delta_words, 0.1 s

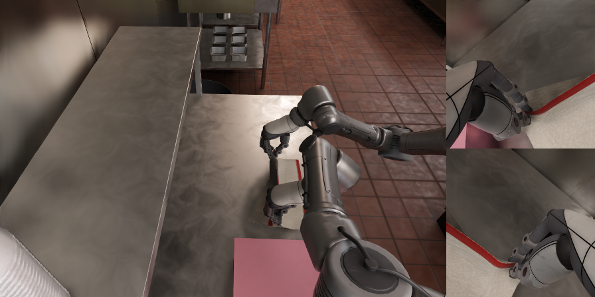R 163 730 706, -1 100 0, -100 -1 5, 0, tips 17 41 134, 25 55 136, 4 55 136, -11 52 132. L 153 730 473, -1 100 0, 100 1 -5, 0, tips 18 -46 133, 26 -58 135, 3 -54 134, -11 -51 131. Camera 787, 0 71 71, 100 0 0

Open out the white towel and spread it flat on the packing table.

R right 0t504533484i495483491m501492494r500506500 L right 0t505461476i494526487m502510494r500498500
